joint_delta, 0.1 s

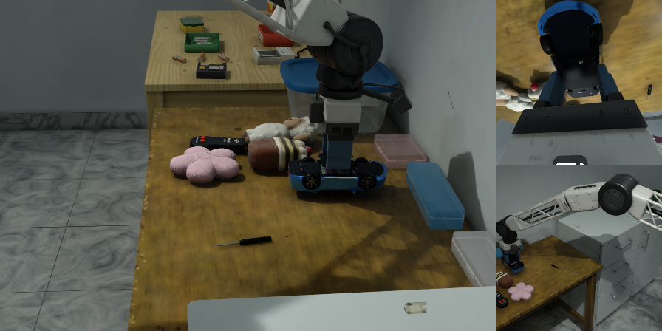R joints -66 56 13 53 0 59 24, 503 1067 68, 0 0 -100, 66 -75 0, 56. Camera 1141 95 532, -60 70 -39, 76 65 1

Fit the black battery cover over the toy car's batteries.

R500505501498500496500490
